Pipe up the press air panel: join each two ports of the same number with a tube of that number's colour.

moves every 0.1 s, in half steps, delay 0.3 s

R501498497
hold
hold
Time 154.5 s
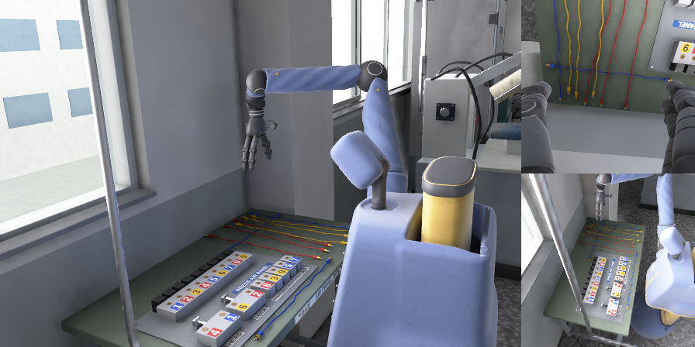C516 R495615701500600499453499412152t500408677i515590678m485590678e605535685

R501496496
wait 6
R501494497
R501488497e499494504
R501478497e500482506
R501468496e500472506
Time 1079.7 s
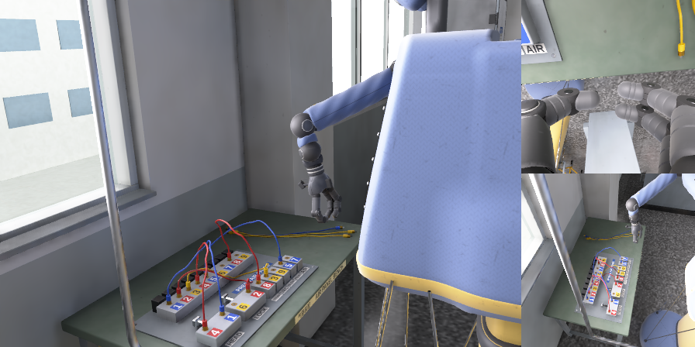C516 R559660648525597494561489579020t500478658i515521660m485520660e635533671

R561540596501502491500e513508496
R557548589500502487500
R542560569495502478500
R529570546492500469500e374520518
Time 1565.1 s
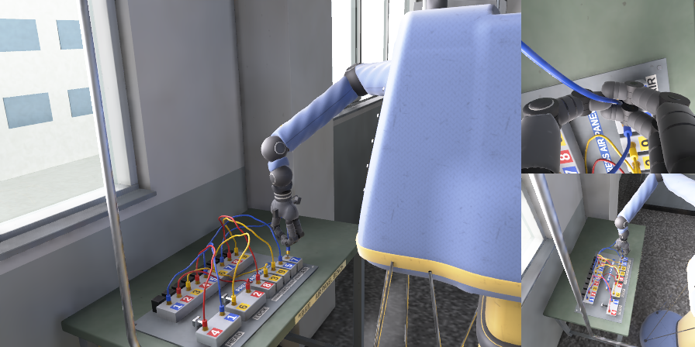C516 R516675630504599513567507426000t500494658i515502658m485501658e592536671

hold
hold
R496496499
R492496502
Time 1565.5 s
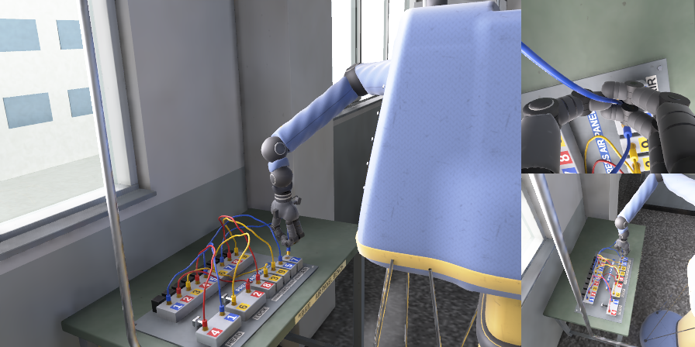C516 R516676630504599513567507426000t500494658i515502658m485501658e592536671

R493498504
R495500504
hold
hold
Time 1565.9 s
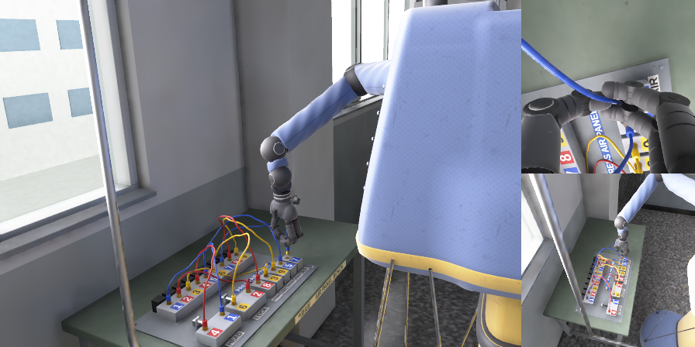C516 R515676631504599513567507426000t500494658i515502658m485501658e591536671

hold
R503502501
R503506503
R503506503
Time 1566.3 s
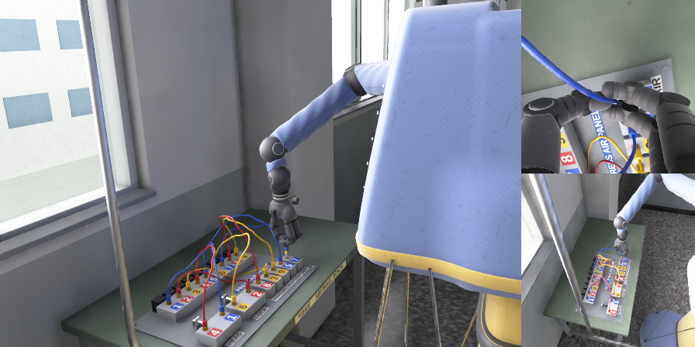C516 R515676631504599513567507426000t500494658i515502658m485501658e591536671

R503504501
R502500499501500502500
hold
hold
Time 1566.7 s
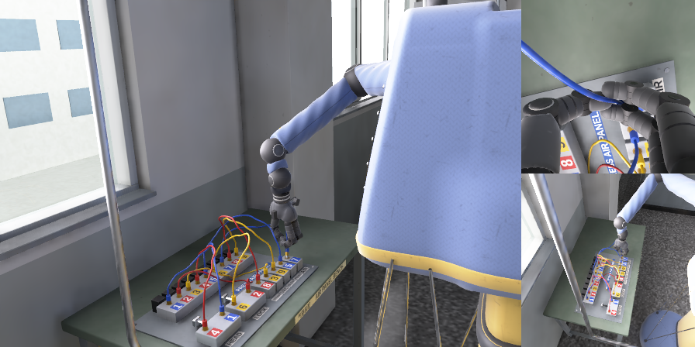C516 R515678633504599513567507426000t500494658i515502658m485501658e591537671

hold
R501500496
hold
R502500493502500499500
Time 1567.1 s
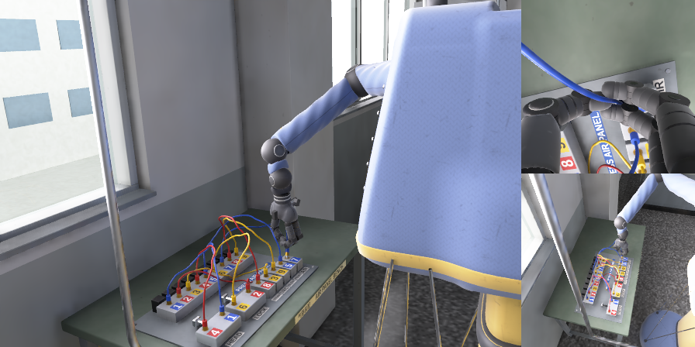C516 R515678633503599513567508426000t500494658i515502658m485501658e592537671

R501498489504500499500
R500498485508500498500
R497496484508500498500t500510493i500494497m500494497
R498496488506500498500t500512492i500492496m500492496
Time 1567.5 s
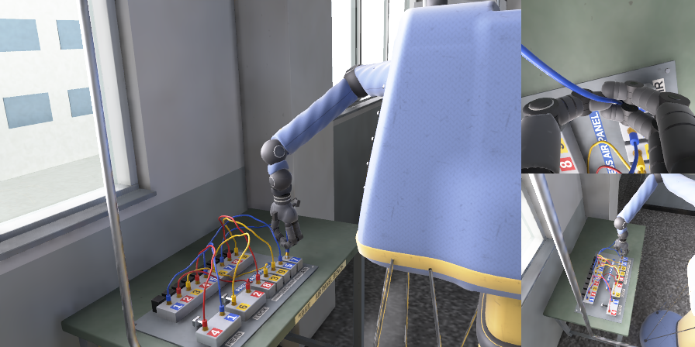C516 R515678632504599514567508426000t500494658i515502658m485501658e591537671

R501498496t500514490i500491495m500490495
Rt500516488i500490494m500489494
Rt500518486i500488492m500487492
Rt500520484i500486491m500486491
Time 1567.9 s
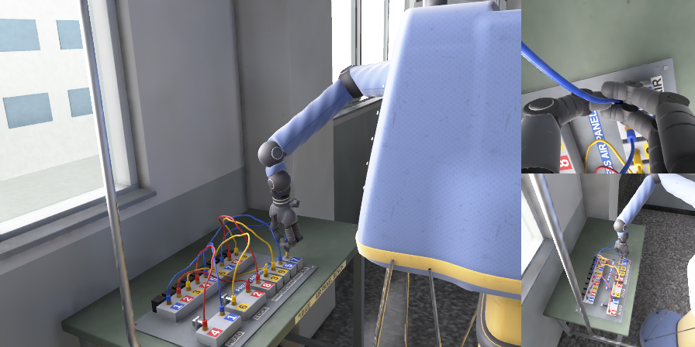C516 R515678630505598518567510426000t500494658i515501658m485501658e587538670

Rt500519485
Rt500517487i500488493m500488493
Rt500514490i500491495m500491495
Rt500511492i500493496m500493496
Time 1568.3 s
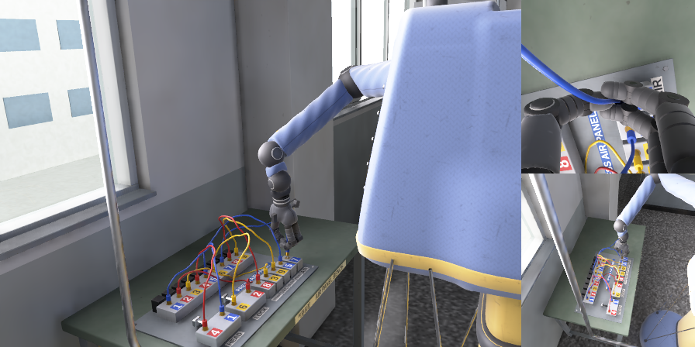C516 R515678630505598518567510426000t500495658i515501657m485500657e586538670

R501498496t500513491i500492496m500491496
R500500492t500515489i500490494m500489494
R498500488501500497500t500517487i500488493m500488493
R499500484503500497500t500519485i500486491m500486491
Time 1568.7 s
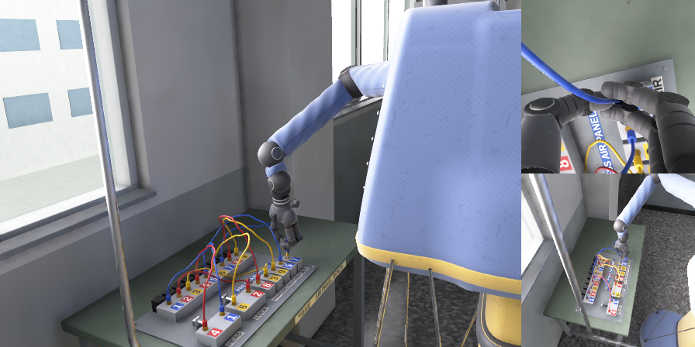C516 R515678630505598518567510426000t500494658i515501658m485501658e586538670

hold
R500498494
Rt500519485
hold
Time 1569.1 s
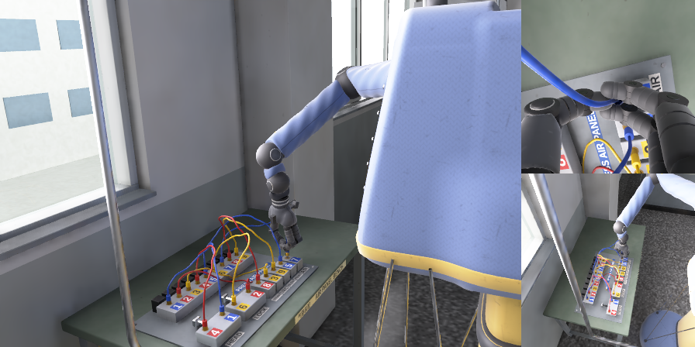C516 R514678628506598519567510426000t500495658i515500657m485500657e583538669

hold
hold
hold
hold
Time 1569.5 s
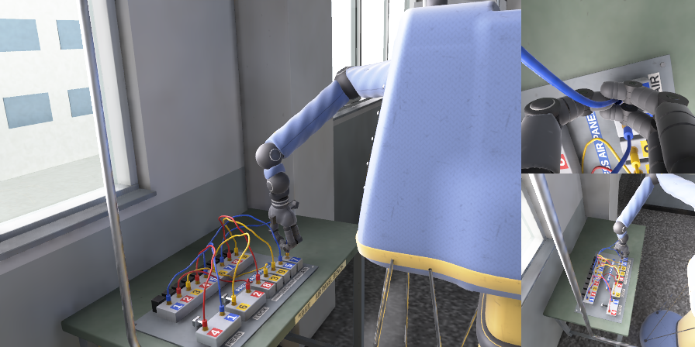C516 R514678628506598519567510426000t500495658i515500657m485500657e583538669

hold
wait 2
R500498494497500505500
R500496492492500509500
R501496491490500509500
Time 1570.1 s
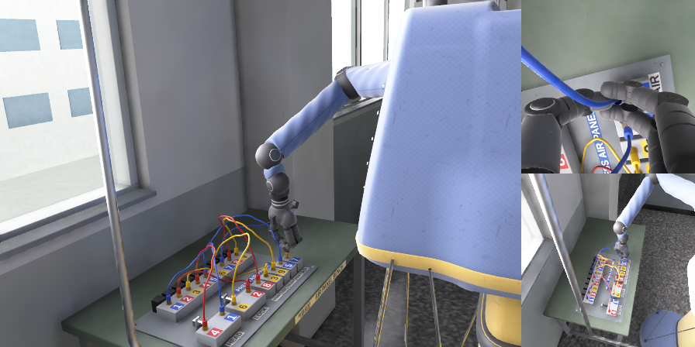C516 R514678628506598519567510426000t500495658i515500657m485500657e583538669

R498496488488500510500t500518486i500488492m500487492
R498494488489500512500t500515489i500490494m500489494
R499494490489498512500t500512492i500493496m500492496
R500496492490498509500t500510493i500495497m500494497
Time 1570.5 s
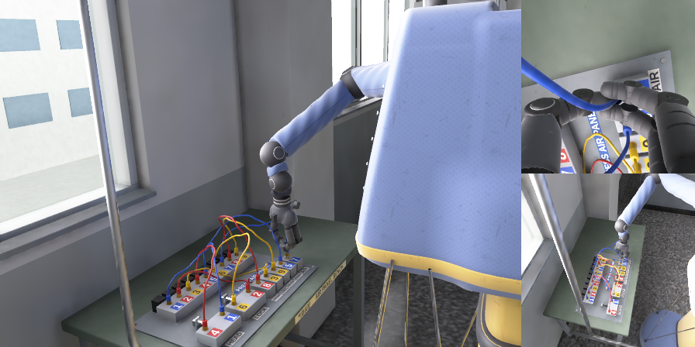C516 R514678626500599513566510426000t500495658i515500657m485500657e591539671

R500496492494500506500t500510493i500494497
Rt500512491i500492495m500492495
Rt500514489i500490494m500490494
Rt500516488i500489493m500488493
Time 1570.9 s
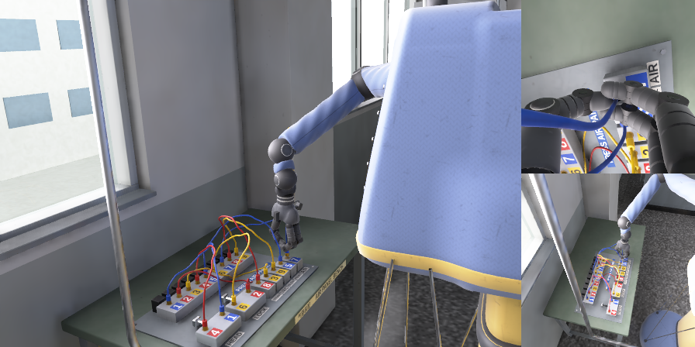C516 R513678625493600506566509425000t500495658i515501658m485501658e600539672

Rt500518486i500487492m500487492
Rt500519485i500486491m500485491
Rt500518486i500487492m500487492
R501500497t500515489i500490494m500489494
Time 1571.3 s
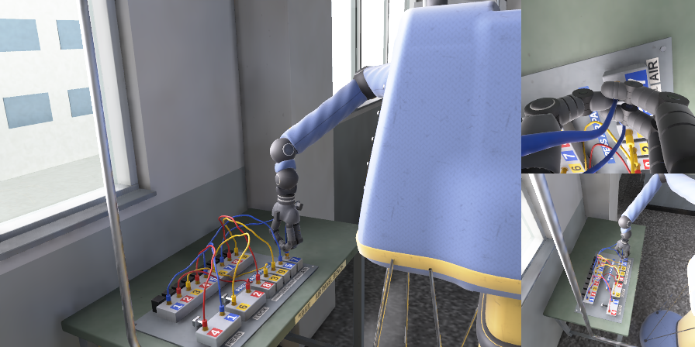C516 R513678624493600505566509425000t500495658i515501658m485500658e600539672

R499504498t500512492i500492496m500492496e500498500
R499504498t500509494i500495498m500494498e500498500
R501504497t500507495i500496498m500496498e503502501
R503506497
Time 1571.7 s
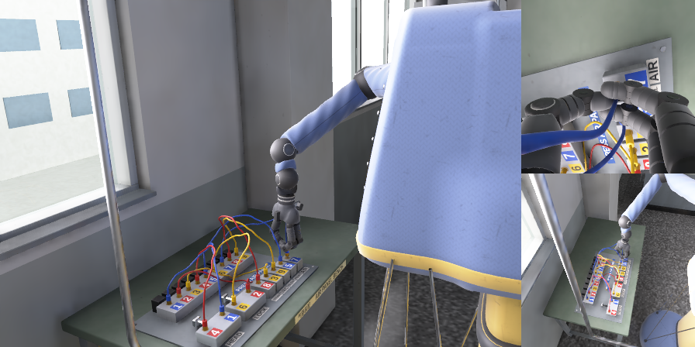C516 R513678624493600505566509425000t500495658i515501658m485500658e600539672

Rm500496498
R501504497
Rt500498500i500506502m500506502
Rt500509494i500495498m500495498
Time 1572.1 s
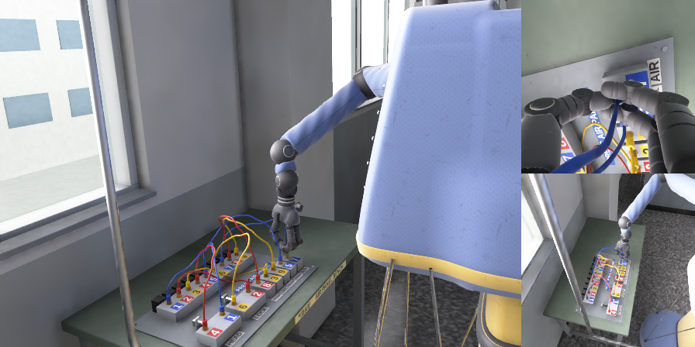C516 R513679624493600505566509425000t500494659i515501658m485501658e600539672

Rt500498500i500505502m500506502
hold
hold
Rt500502498i500501501m500502501
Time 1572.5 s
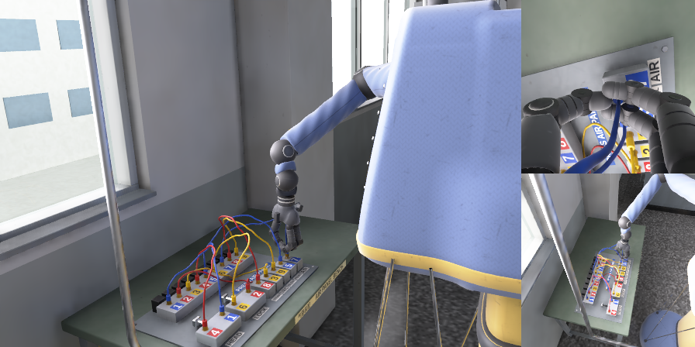C516 R513679624493600505566508425000t500494658i515501657m485501658e599539672

Rt500504497i500499500m500500501
Rm500499500
Rt500503498i500500501m500500501
Rt500500499i500502501m500502501
